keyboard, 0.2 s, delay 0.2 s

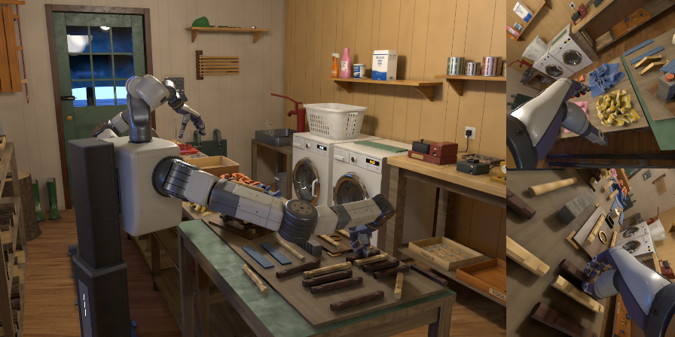R 376 647 1470, 20 97 10, -46 0 89, 12, tips 15 32 124, 24 61 126, 6 59 125, -10 40 66, -22 39 59. L -269 319 2001, 0 100 0, -77 0 -64, 96, tips 15 12 123, 21 -106 124, 4 -106 125, -13 -107 122, -28 -104 102. Base. Camera 685, 0 23 97, 100 0 0

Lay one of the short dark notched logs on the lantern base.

R> x12 thumb 1 8 -1 index -1 -4 -1 middle 0 1 0
